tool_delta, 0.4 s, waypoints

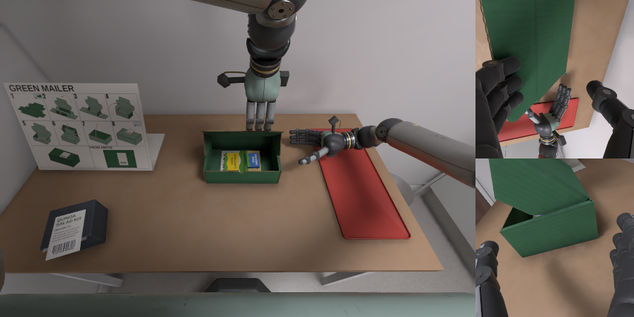R 212 527 453, -98 21 -3, 2 25 97, 126, tips 0 -76 145, 23 75 146, 0 74 146, -23 75 146. L 53 341 424, 0 96 26, 2 -26 96, 74, tips 0 47 145, 23 -45 147, 0 -45 147, -23 -45 147. Base. Head 0 52. Camera 1406, 0 79 61, 100 0 0

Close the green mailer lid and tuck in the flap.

R508506540499504503500t500500500i500500500m500500500r500500500 L500500500500500500501t500500500i500500500m500500500r500499500 B500500500
